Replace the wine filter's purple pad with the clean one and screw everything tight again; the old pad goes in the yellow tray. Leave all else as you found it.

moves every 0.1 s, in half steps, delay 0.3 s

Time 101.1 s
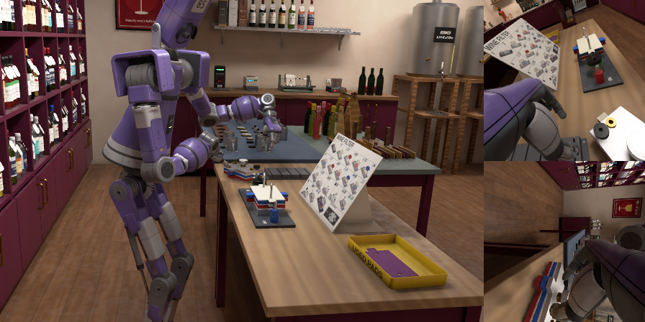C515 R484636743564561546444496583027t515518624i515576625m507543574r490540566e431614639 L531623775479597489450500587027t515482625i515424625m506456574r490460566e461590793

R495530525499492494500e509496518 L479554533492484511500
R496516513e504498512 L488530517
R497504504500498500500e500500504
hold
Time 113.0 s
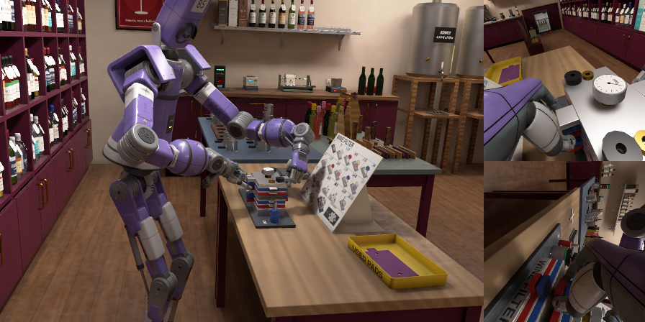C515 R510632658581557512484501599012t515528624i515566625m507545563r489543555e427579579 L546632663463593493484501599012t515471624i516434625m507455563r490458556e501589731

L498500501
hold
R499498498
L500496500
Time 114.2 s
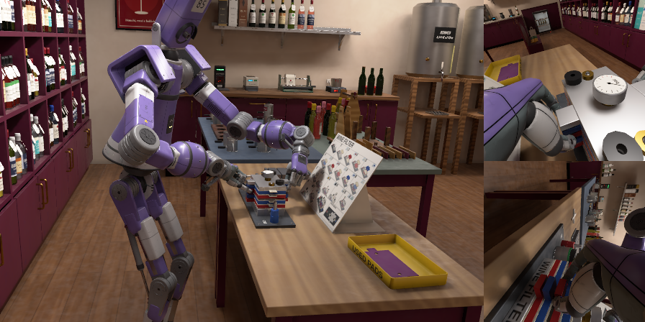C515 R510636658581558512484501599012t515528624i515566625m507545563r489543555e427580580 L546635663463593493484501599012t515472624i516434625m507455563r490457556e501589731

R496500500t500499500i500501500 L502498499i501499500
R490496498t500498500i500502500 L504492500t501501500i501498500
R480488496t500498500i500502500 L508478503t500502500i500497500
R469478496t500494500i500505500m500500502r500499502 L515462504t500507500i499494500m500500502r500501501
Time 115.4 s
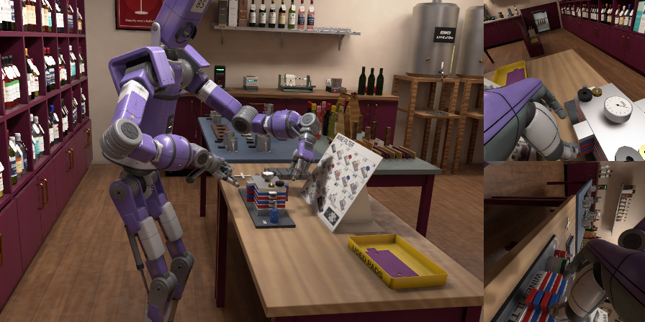C515 R498628656581558512485500599027t515518624i515576625m506544573r490541564e416575576 L551622664462592495485500599028t515483624i515424625m507456573r490459564e506583729

Lt500501500i500498501m500500501
Lt500507501i502491502m499499512
Lt500517501i504480501m498487534
Lt500524499i506479499m499456547
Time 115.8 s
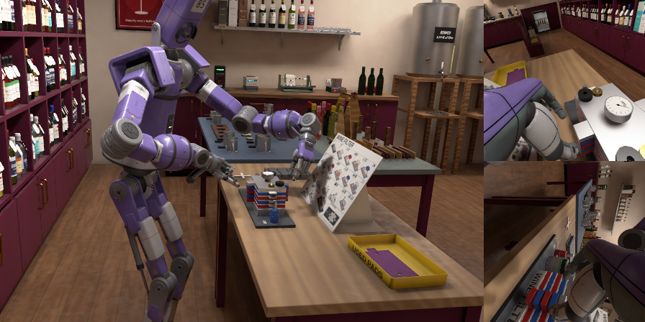C515 R498628656581558512485500599028t515517624i515576625m506544574r490540566e416574576 L551622664462593495485500599028t515483624i515424625m507457574r490460566e506583729

Lt500522497i506480497m501442536
Li505488497m502453516
Li503494499m501475502
hold
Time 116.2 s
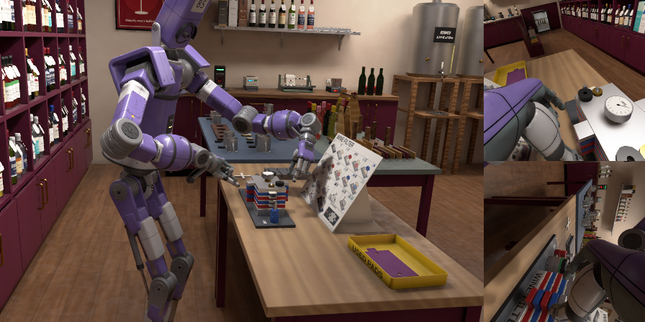C515 R498628656581558512485500599028t515517624i515576625m506544574r490540566e416574576 L551622664462593495485500599081t515506624i521400625m505419623r490460566e506583729

hold
hold
hold
Rt500499500i500502500m500500501
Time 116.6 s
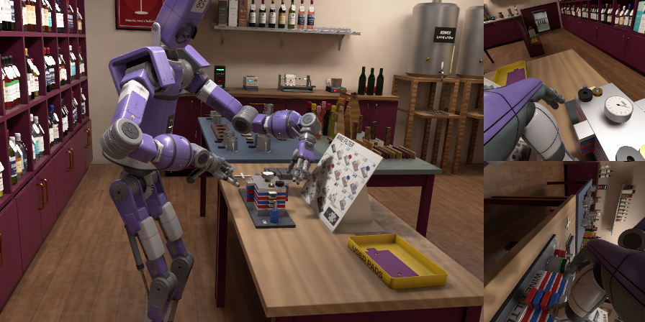C515 R498628656581558512485500599028t515517624i515576625m506544574r490540566e416574576 L551622664462593495485500599096t515512623i524394624m506394626r490460566e506583729

Rt500493501i501509501m500501512
Rt500483501i504519501m499510532
Rt500475500i505524500m499539547
Rt500477498i506520498m501559537
Ri505511498m501546518
Rm501528502
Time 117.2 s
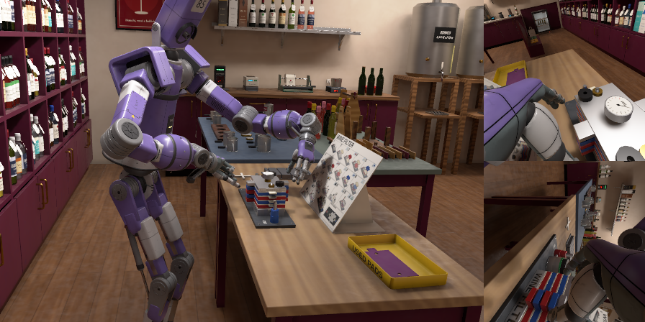C515 R498628656581558512485500599058t515501626i518595626m505554608r490540566e416574576 L551622664462593495485500599096t515512623i524394624m506394626r490460566e506583729

hold
Rm500506500
hold
hold
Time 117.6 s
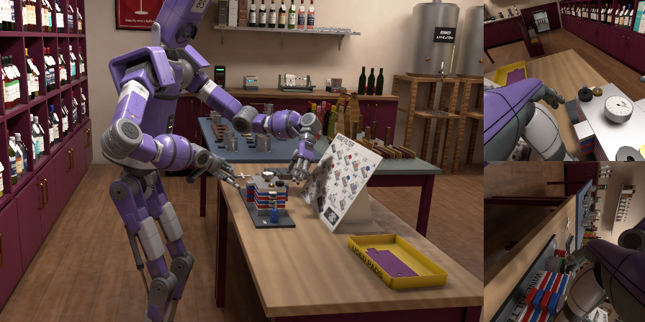C515 R498628656581558512485500599096t515488623i523606624m506604625r490540566e416574576 L551622664462593495485500599096t515512623i524394624m506394626r490460566e506583729

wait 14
R501498497t500503501i500499500m500499500 L501498502t500498501i500501500
R504486487501500506500t500511502i500494501m500494500e504484491 L500496509501500497500t500487502i500506501m500506500
R512470474498500514500t500516501i500489501m500488500 L500490518t500482502i500511501m500511500
R520458463497500521500t500512501i501486501m500489500 L498486528502500495500i500514501m500511500
R526452458497500526500t500509500i501488500m500489500 L499482534501500493500t500489500i500512500m500511500
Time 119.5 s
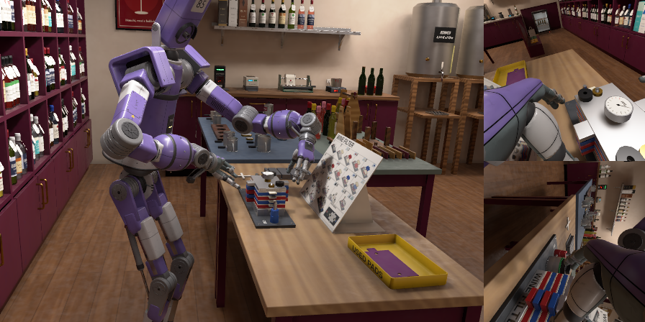C515 R498628656581558512485500599096t515488623i523605624m506607626r490540566e416574576 L551622664462593495485500599096t515512623i524395624m506394626r490460566e506583729

R529450459496500527500t500510500i500489500m500489500 L496482536501500493500t500489500i500511500m500512500
R530454462496500529500t500510500i500490500m500488500 L493482535501500493500t500488500i500511500m500512500
R534460470496500529500t500510500i500489500m500488500 L491482536501500493500t500495500i500511500m500512500
R536470478496500529500t500498500i500500499m500496500 L490482534500500491500t500497500i500504500m500507500
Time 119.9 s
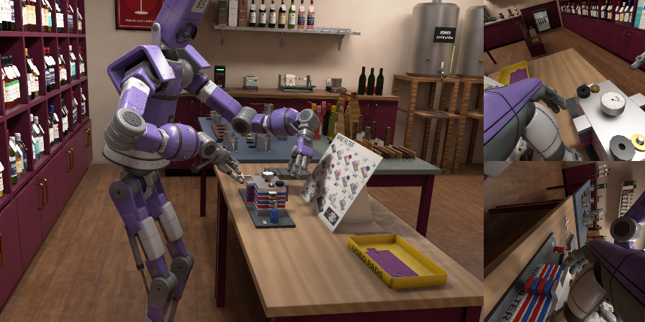C515 R501620648572569511485500599073t515504625i524590626m506594626r490540566e420566572 L551619669466594496485499599070t515494625i524410626m506407625r490460566e505585735

R540476482496500529500t500504499i500498499m500498499 L487482531502500490500t500498500i500505500m500505500
R541486488496500529500t500499500i500497500m500497500 L483484529503500487500m500504500
R545492495494500528500t500503500m500495500 L480490519503500487500m500502499
R547498499494500528500t500500499i500500501m500499500 L478496509503500487500t501492499i500505499m500505499r500500498
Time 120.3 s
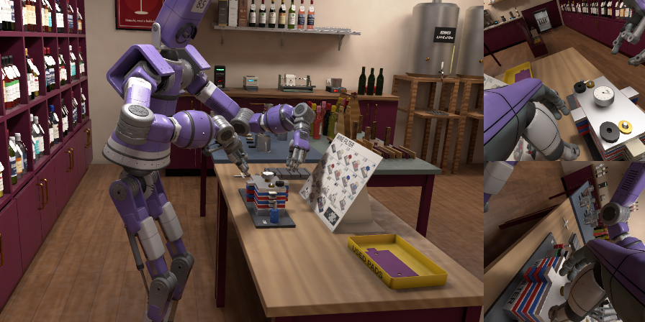C515 R509612641554584509485499599053t515513625i524580625m506580626r490540566e431563572 L549615678473596496485500599047t515484625i524422626m506422626r490460566e502588745

R548500503496500527500t500509499i500498500m500498499r500500499 L476500501502500486500t500499500i500500499m500501500r500500501
R552500505496500529500t500502500m500498500r500500501 L472500498502500486500i500499500r500500501
R555502508496500529500t500502500m500498500r500500501 L469500496501502488500
R559504511494500528500t500507499i499495499m500495499r500500499 L466500495501502488500
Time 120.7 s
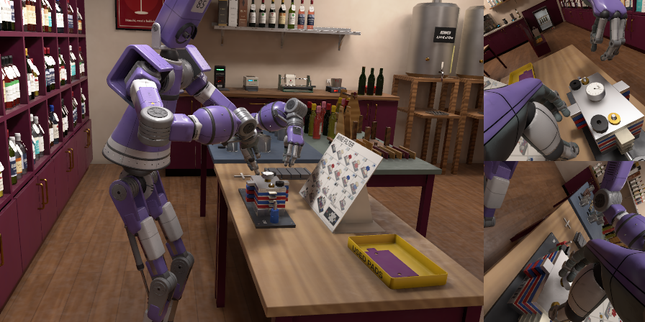C515 R517611640536593506485500599047t515515624i524577626m506577625r490540566e446565577 L545613681483599498484499599038t515479624i523427625m506426625r490460565e498591750

R562508516494500528500t500501500i499500500m501500500r500500499e588488559 L463502489502500486500
R562510520495502525500t500499500i500501500r499500500 L464502487502500486500
R553510520496502522500m500502501r500500501 L470504488502500490500
R540510518497500517500 L477504489501500493500
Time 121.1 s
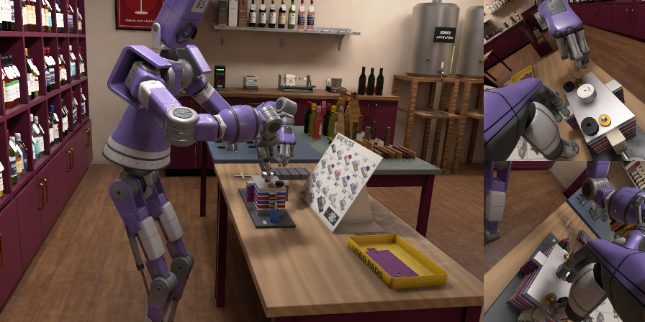C515 R528612642515599503484499599037t515522624i523573625m506573624r490540565e465564589 L539613680493600499485500599041t515481625i524425625m506425625r490460566e494595754

R521506510497500508500 L487500493
R508502503
hold
hold
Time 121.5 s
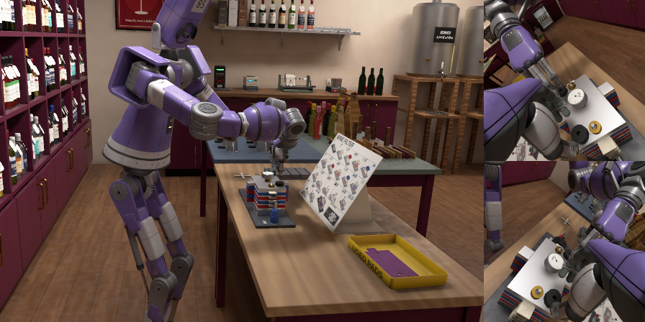C515 R538614646500600501485499599041t515519624i524575625m506575625r490540566e476563600 L533614678501600500485500599041t515481625i524425625m506425625r490460566e491597754

R497518499 L500520500
R497538499 L500538500501500502500
R499544498 L499544503
R502538499 L500538500
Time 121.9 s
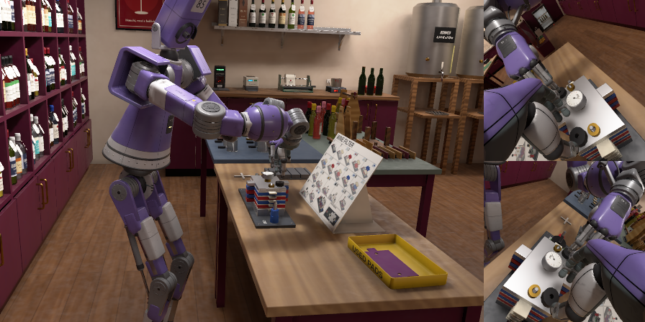C515 R538614646500600500485500599042t515519624i524575625m506575625r490540566e476563600 L533614677501600500485500599041t515481625i524425625m506425625r490460566e491597754

R500526500 L500528500
R500518500 L500518500
hold
hold
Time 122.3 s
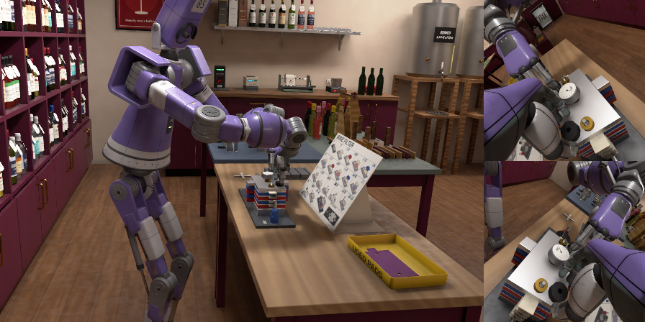C515 R538622646500600500485500599042t515519624i524575625m506575625r490540566e476567602 L533623678500600500485499599041t515481625i524425625m506425625r490460566e488599755

L500500500
R500500500t500505500i500496500m500495500 Lt500494500i500505500m500505500
hold
Ri500495500m500495500 Lt500494500i500505500m500505500
Rt500503500i500496500m500495500 Lt500495500i500505500m500505500
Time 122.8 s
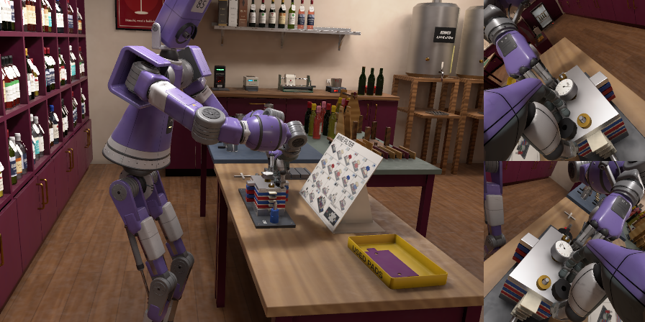C515 R538624646500600500485500599041t515519624i524575625m506575625r490540566e476567602 L533624678500600500485500599041t515481625i524425625m506426625r490460566e488599755

Rt500503500i500496500m500495500 Lt500497500i500501500m500501500
Ri500496500 Lt501492498i500504499m500504499r500500498
Rt500503500 Lt501488497i499506499m500505498r500500497
Ri500499500m500498499r500500499 Lt501491498i499505499
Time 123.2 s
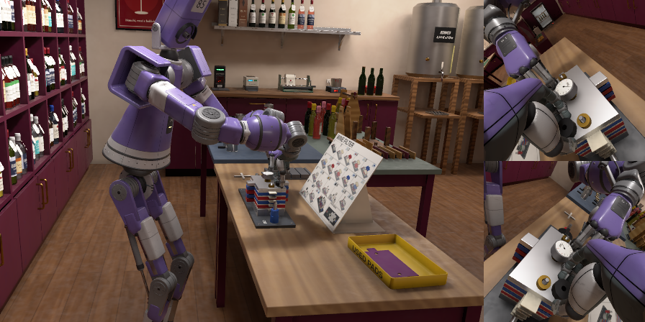C515 R538624646500600500485500599031t515524624i524569625m506569625r490540566e476567602 L533624678500600500485500599028t515475625i524431625m506432625r490460566e488599755

Rt501508498i499498499m500496498r500500497 Lt500491498i499506499r500500497
Rt501509498i499497499 Lm500505499r500500497
Rt501510498i499495499m500494499r500500497
Rt500509498i500494499r500500497 Lt501490497r500500497
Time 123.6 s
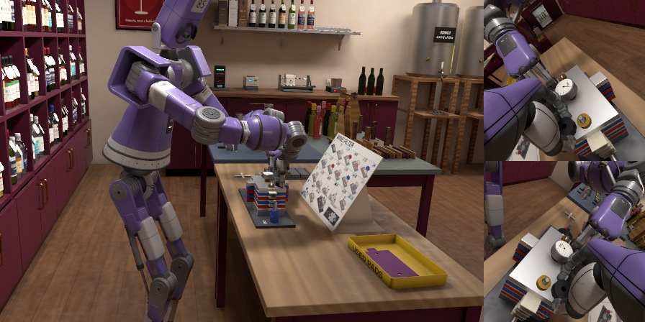C515 R538624646500600500485500599026t515525624i524567625m506566625r490540566e476567602 L533624678500600500485500599024t515472624i523432625m506433625r490460563e488599755

Rm500494498
Rt500510498r500500497 Lt501491498r500499497
hold
R500498500r500501497 L500498500
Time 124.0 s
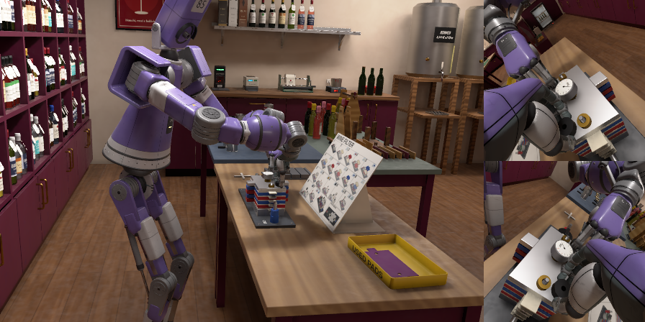C515 R538624646500600500485500599024t516527624i524566625m506565626r490540561e476567602 L533624678500600500485500599024t515472624i523433625m506433625r490460560e488599755

R500492500 L500492500t501490497r500499498
R500484500 L500484500
R500476500i499496499m500496499r500501498 L500476500t501491498r500499499
R492476497 L493476499t501490498m500505498r500499499
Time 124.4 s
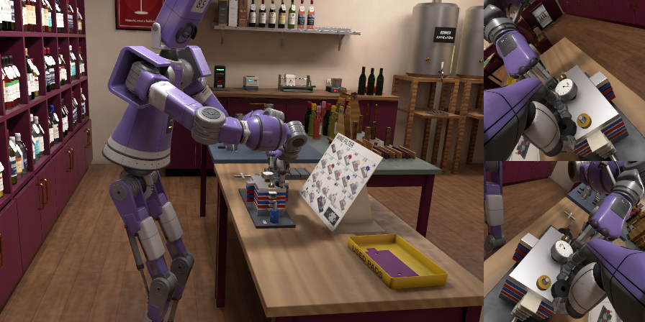C515 R538624646500600500485500599024t515526624i524566625m506565625r490541558e476567602 L533624678500600500485500599024t515472624i523433625m506434625r490459557e488599755

R478480496 L479480497t501488497i500507498m500506498
R468490494e476494470 L469488496t501487497
R464498491t501509498r500501500 L464498496
R471500492t500508498 L472502498
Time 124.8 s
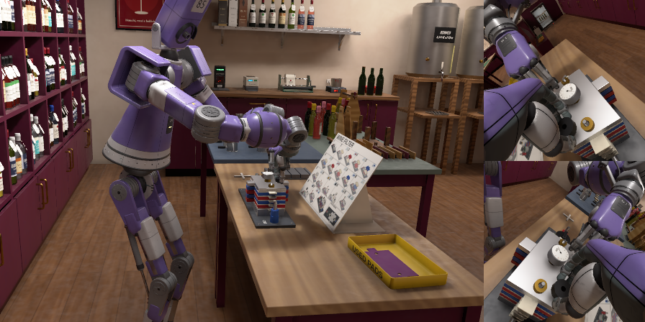C515 R537619646500600500485500599024t515526624i524566625m506565625r490542556e474566599 L532619677500600500485500599024t515472624i523433625m506434625r490457556e489599755

hold
Ri500496499 L497500499t501489498i499506499
R503500501501500502500 Lt501490498i499505499m500505499
R500500500t501509498 Lt501491498m500504499
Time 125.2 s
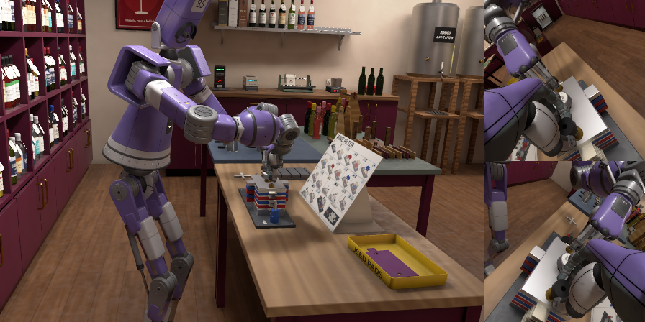C515 R530618644501600500485500599024t515526624i524566625m506565626r490543556e470565594 L526619677500600500485500599024t515472624i524433625m506434625r490457555e486600756

Ri499496499 Lt501493498i499504499m500503499r500500501
R500502500 L500502500t501495499i499503499m500502499r500500502
R503506501 L500506500t501496499i499502499r500501503
R503510501 L499508503498500501500r500501503
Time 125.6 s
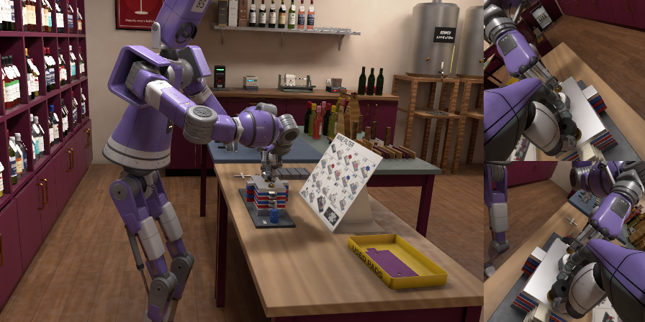C515 R530618644500600500485500599024t515526624i524566625m506565626r490543556e470565595 L526619677500600500485500599024t515472625i524433625m506434626r490457555e486600756

R501510502 L499508503t501493499i500504500m500503499
R498506501 L500506500t501489497i500506499m500505498
R500506500 L499506498t501486497i499507499m500506498r500499499
R500504500497520499500 L500504500499522498500t501489497i499506498m500505498r500499498
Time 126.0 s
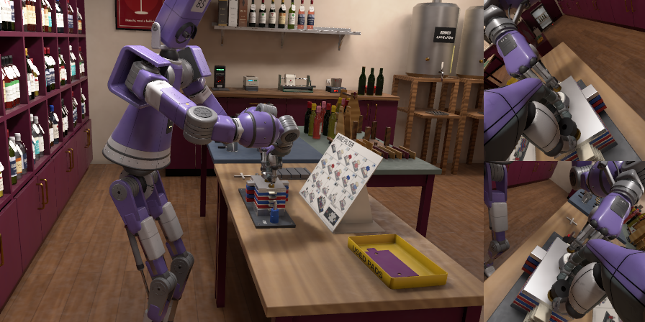C515 R531620644500600500485499599024t515526624i524566625m506565626r490543556e470566595 L525620677499600500485500599025t515473624i523433625m506434625r490458559e485600757

R500504500497558499500 L500504500500558500500t501492498i499505499m500504499
R499502498500586500500 L500500500500586500500t501494499i500504499m500503499
R499502498502594499500e442498451 L500500500500594500500
R499504498500594500500t501510498m500495498 L500500500500594500500
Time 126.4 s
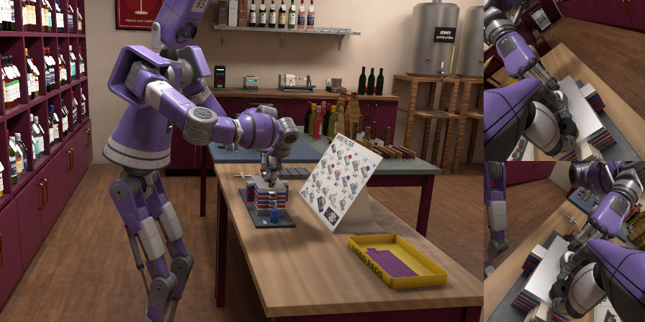C515 R531621645500600499496501600024t515526624i524566625m506565625r490543556e466567592 L526621677500600499496501600024t515472624i524433625m506434625r490457558e489598756

R499504498500592500500i499495499e458506474 L500500500500592500500t501494499i499503499r500501501
R499504498500594500500t502511498e464530491 L502500499500594500500t501495499m500502499
R499504498500594500500 L499500498500594500500r500501502e554438448
R499504498499596498500 L499500498500594500500t501494498e558420455
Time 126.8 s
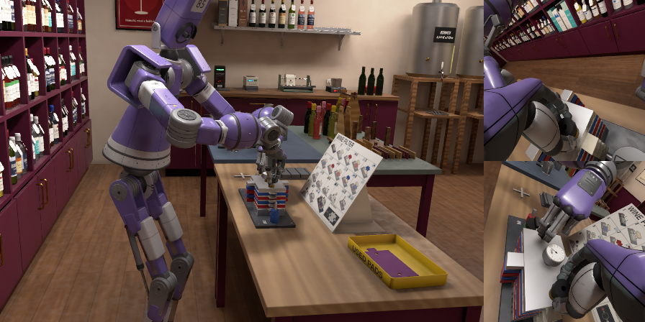C515 R531621644499600499559501581024t515527624i524566625m506565625r490543556e456567584 L526621677500600500560501580024t515473625i524433625m506434625r490457557e500590748

R502502499499596498500 L502500499500594500500t500490497i500504499m500502499e551416450
R502502499499582498500t502508498i500496499m499496499 L502500499500578500500t500487497i500505499m500504499r500499499e537434453
R502502499499546498500t502507498i500497499 L502500499500542500500t500485496i499507498m500505498r500499498
Rt501507498i500498499m500497499 L501500502m500506498
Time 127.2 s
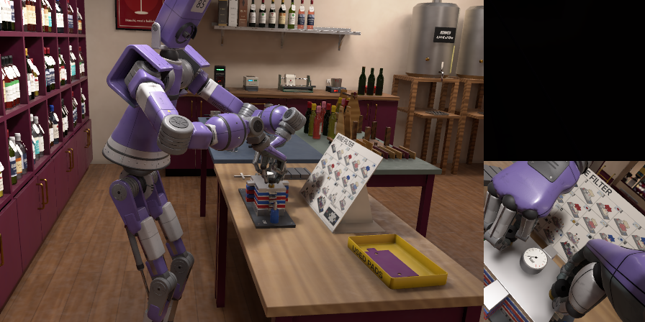C515 R531621644500600500597500526024t515527624i523566625m507565625r490543556e453575586 L526621676499600500597501524025t516473624i523433625m506434625r490458559e512575737

Rt501508498 Li499508498r500499498
Rt502512497i499496499m500496499
Rt501507499i500498500m500498500 L498500501t501492498i500504499m500503499
R504500500t500501500i500499500m499500500 L494500501t500499500i499500500m500501500r500501501e502494508
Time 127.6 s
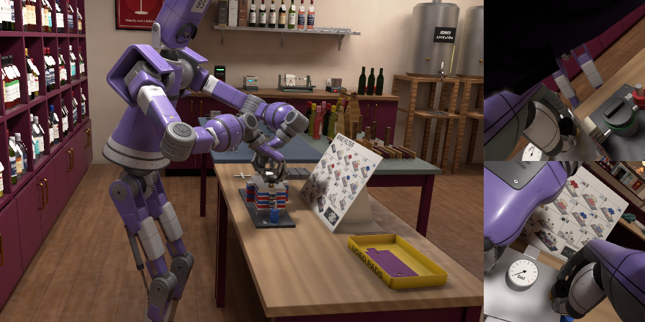C515 R531621644500600500600500497025t515526624i524566625m506564625r490543556e454578589 L526621676499600500600501497024t515472624i523433625m506434625r490457557e514571733

R512500505t500499500i500501500m500501500 L486500494t500501500i500499500m500499500e505490506
R522502518t500499500i500502500m500502500 L476500483i500498500m500498500e503492496
R530502525t501500500i500504500m500503500 L468500476500500500500t500499499i500497500m500496500e498500492
R533500517500500500500t502503500i500504500m500503500 L463500480t499496499i500496500m500496500
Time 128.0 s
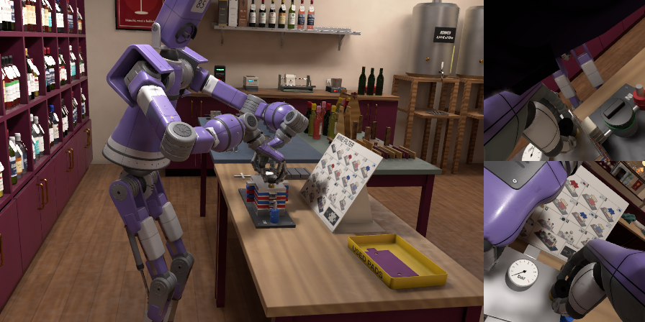C515 R531621644500600500600500497025t515525624i524565625m506564625r490543556e455578589 L525621677499600500600501498025t515474624i524433625m506434625r490457556e514570734

R535502503t501501499i500508500m500510500r500499503 L462502492t500498499i500492500m500492500r500501503
R534502492r500499505 L467502505t502496499i500494500r500501505
R529500483t497504499i500505500r500499505 L471502514t505496499r500501506
R521500474t494506499r500499505 L480500523r500501505
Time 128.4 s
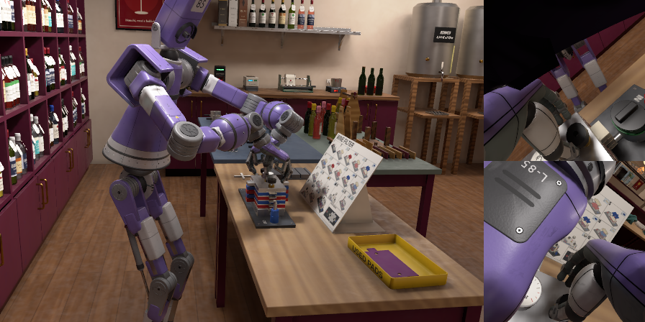C515 R537621648500600500600501497039t517514625i524569625m506568625r490543556e461578594 L519621673500600500600500497040t512485625i523429625m506430625r490458557e514570734

R510500466t491507499r500499505 L490500530t510495500
R499502462t487504499r500499504 L504502534t512498501m500499501r500501502
R487506466t485498500 L516504528t512503501
R475508477t487492501 L525504519t509508501r500500501
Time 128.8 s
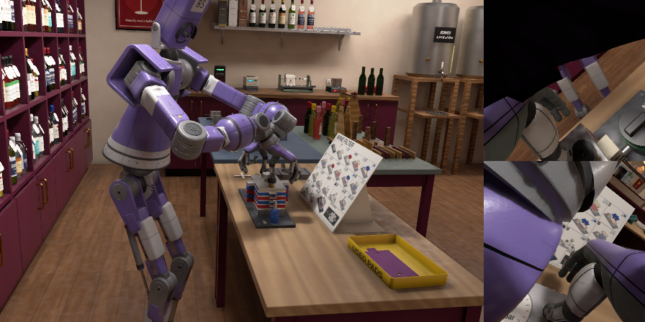C515 R542621646500600501600500497043t525518624i524576625m506576625r490541563e462577594 L514621675500600500600500496040t508479623i523424625m506425625r490459564e513572739

R470508488t492489501 L530504510t504511502
R470504502t497488502 L530502498t500512502e508484489
R475502513t501490501 L525502487t497511502e510480479
R481500521t505496501 L518500478t495507501e509480473
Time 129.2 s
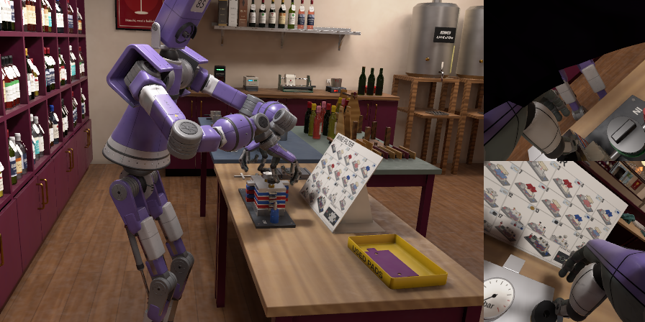C515 R539621640500600500600500497037t509525623i524576625m506576625r490541566e457577590 L517621680500600500600500497036t522475623i523424625m506424626r490460566e513571742

R492500524t507500501 L507500474t494503500e506488472
R503500528t507502500 L498500470t493501500
R513500525t507504500 L487500475t494498499
R522500521t508506500 L478500482t494495499
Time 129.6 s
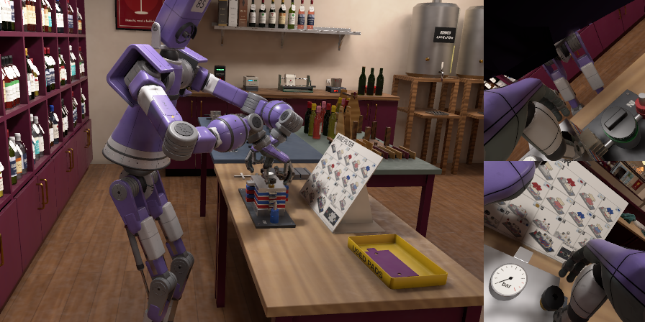C515 R534621643500600500600500497048t509513624i524576625m506576625r490541566e456578591 L522621678499600501600501498049t521488625i523424625m506424626r490460566e515567737

R528500511t507509500 L473500491t495492499
R530500496t504510500 L470500502t497490499
R528500484t500511499 L473500513t500488500
R521498476t497510499 L480500523t504488500
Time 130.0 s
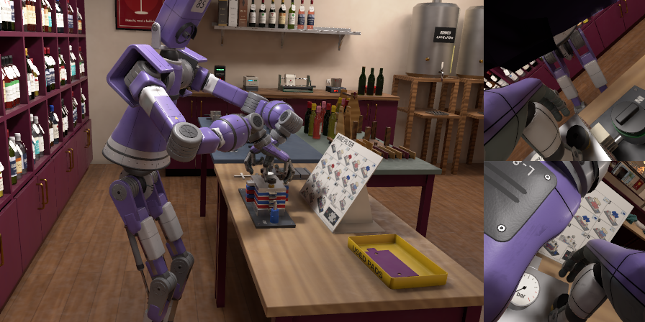C515 R537621648500600500600500498052t517509625i524576625m506576625r490541566e460579594 L519621673500600500600500498053t513492624i523424625m506424626r490460566e515568734

R512500470t493508499 L490502530t508489500
R500502464t491503500 L503502532t511493500
R487504469t488498500 L514504529t511500501
R477504476t489492501 L524504521t510506502
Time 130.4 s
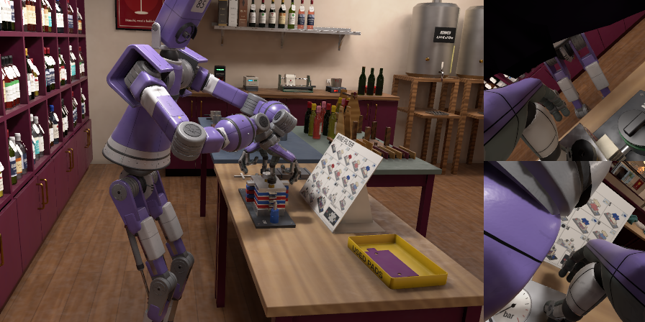C515 R542621646500600501600500497040t524522624i524576625m506576625r490541566e461578594 L514621675500600500600500497041t506480623i523424625m506424626r490460566e514569739

R471506488t491488502 L529504512t507511502
R469506500t495485502 L530502501t504514502
R472504512t499485502 L528502488t499515502
R481502521t503487501 L520500477t495514501
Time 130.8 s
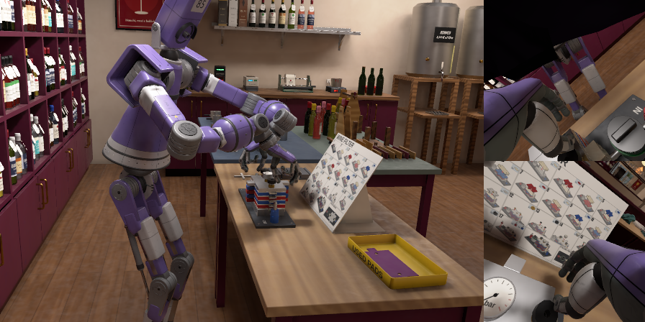C515 R539621641500600500600500497032t512529622i524576625m506576625r490541566e457577591 L517621680500600500600500497031t519470623i523424625m506424626r490460566e514569742

R491502527t505491500 L511500472t493510501
R503502528t506496500 L498500470t491506500
R512500523t505500500 L487500475t491501500
R520500517t504504500 L478500482t493497500
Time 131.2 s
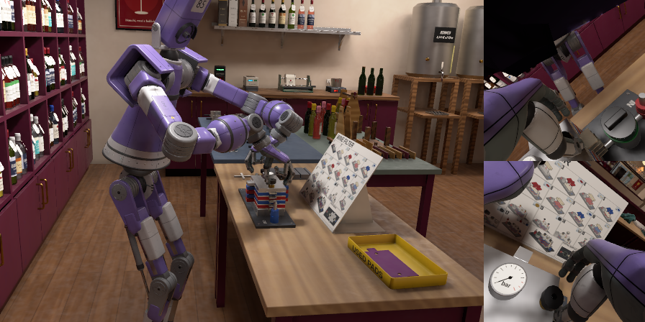C515 R534621643500600500600500497049t510512625i524576625m506576625r490541566e456579591 L522621678499600501600501498047t523486625i523424625m506424626r490460566e515568736

R527500509t503507500 L473500491t496495500e500500504
R530498498t502510500 L471502501t498492500
R529498486t500512500 L476500514t501492500
R521500476t497513500e504486494 L480502523t504490500
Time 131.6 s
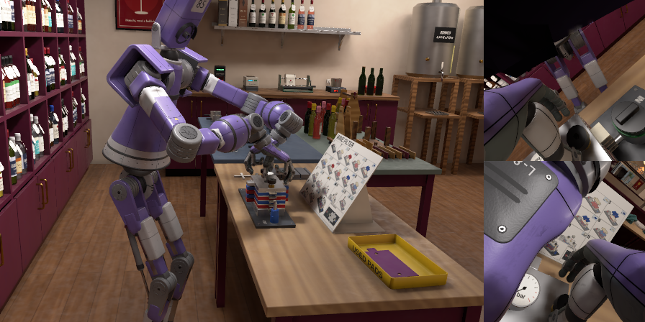C515 R536622647500600500600500497054t514507624i524576625m506576625r490541566e459580594 L520621673500600500600500498053t513492625i523424625m506424626r490460566e515569734

R512500467t493513499 L490502530t508491500
R500502460t490509499 L504502534t511493500
R486504464t487502499 L516502532t512499500
R476506474t489495500 L528504524t511505501
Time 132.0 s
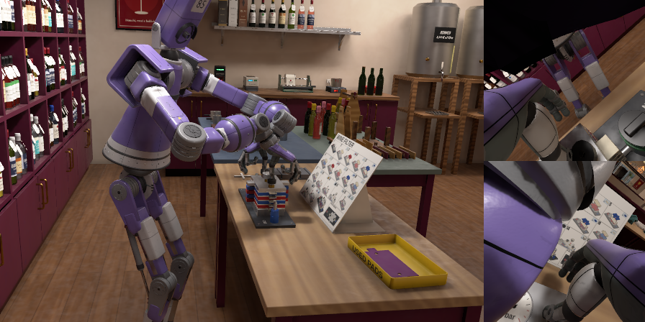C515 R541621647500600501600500497047t524514625i524576625m506576625r490541566e462579595 L514621675500600500600500497047t505486624i523424625m506424626r490460566e515569738

R471504488t492491501 L532504511t508510501
R469504500t496488501 L533502499t504512502
R471504513t500488502 L529500487t499513502
R479502522t503490501 L522500478t496511501
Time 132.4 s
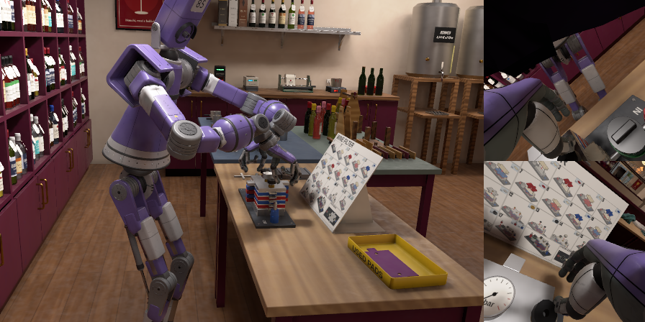C515 R539621640500600500600500497034t511528622i524576625m506576625r490541566e457577590 L517621681500600500600500497033t519472623i523424625m506424626r490460566e514569742

R492500529t505494501 L510500470t494507500
R502500530t505497501 L498500470t493503500
R513500527t505500500 L487500473t494499500
R523500520t505503500 L477500480t495496500
